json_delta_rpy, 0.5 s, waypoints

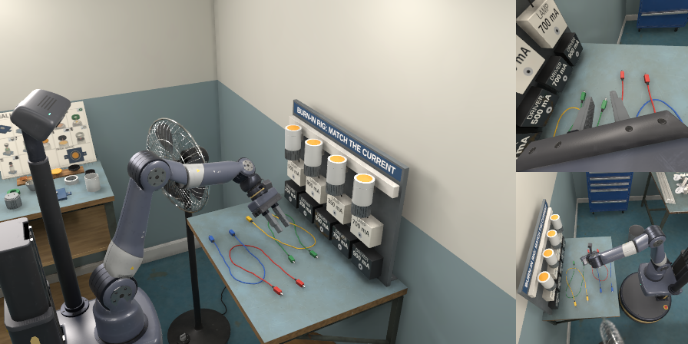R 604 -40 1018, 34 -64 -69, -88 -48 0, 32. Base. Camera -15 -1159 1901, 38 80 -47, 90 -43 -1

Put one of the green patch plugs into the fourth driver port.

{"arm": {"position": {"x": 104.4, "y": -7.7, "z": -55.8}, "rotation": {"roll": 0.5, "pitch": 0.4, "yaw": -20.4}}, "base": {"forward": 0.0, "left": 0.2, "turn_left": 0.0}}
